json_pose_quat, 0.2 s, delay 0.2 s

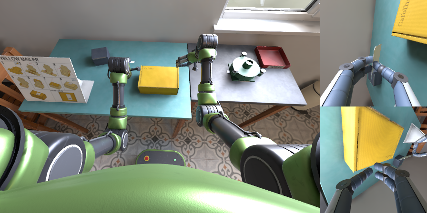R 684 -85 947, 15 69 -70, -28 71 64, 3, tips 0 -11 146, 12 9 146, -12 9 147. L 666 235 962, 89 12 -43, -43 -4 -90, 0, tips 0 5 145, 12 -8 147, -12 -8 146. Base. Camera 96 3 1560, 43 2 -90, 5 -100 0
{"right": {"position": [0.684, -0.085, 0.947], "rotation": [0.121, -0.103, 0.917, 0.365], "gripper": 0.003, "thumb": [0.000, -0.011, 0.146], "index": [0.012, 0.009, 0.146], "middle": [-0.012, 0.009, 0.147]}, "left": {"position": [0.666, 0.235, 0.962], "rotation": [0.402, -0.633, 0.562, -0.349], "gripper": 0.000, "thumb": [0.000, 0.005, 0.145], "index": [0.012, -0.008, 0.147], "middle": [-0.012, -0.008, 0.146]}, "base": [0.000, 0.000, 0.000]}

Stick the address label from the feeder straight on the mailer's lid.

{"right": {"index": [0.012, 0.010, 0.147], "middle": [-0.012, 0.010, 0.147]}, "left": {"position": [0.636, 0.124, 0.965], "rotation": [0.387, -0.613, 0.584, -0.365], "thumb": [0.000, -0.004, 0.140], "index": [0.012, 0.004, 0.142], "middle": [-0.012, 0.003, 0.141]}}
